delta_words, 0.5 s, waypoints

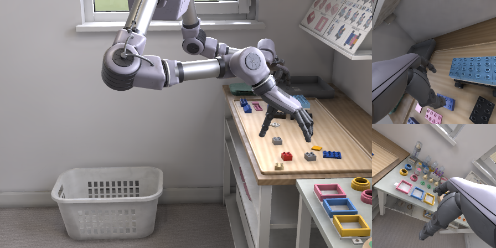R 259 477 1245, 0 100 0, 99 0 -13, 96, tips 15 -12 123, 26 105 124, 5 106 125, -16 106 122, -40 102 103. L 425 619 2192, 1 100 0, -71 1 -71, 47, tips 15 -5 124, 24 -89 126, 5 -44 74, -11 -41 66, -27 -37 59. Base. Camera 732, 0 34 94, 100 1 0

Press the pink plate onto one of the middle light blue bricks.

R right 0 L left 38 down 9 away 16 ccw 22 tipleft 1 open 1t500501500i500499500m500500501r500500500l500500500 B500500500
